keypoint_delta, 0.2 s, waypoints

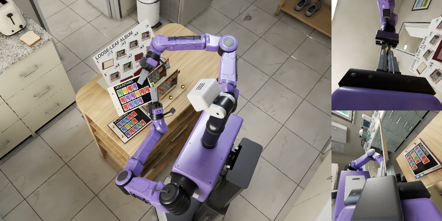R -89 1148 822, -44 44 -78, -34 72 60, 7. L -30 1191 805, -19 -68 71, -34 72 60, 7. Base. Camera 1453, 3 87 50, 100 -3 0

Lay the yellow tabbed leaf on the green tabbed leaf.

R500499499506488490495513510 L501500500501497497496506505 B500500500
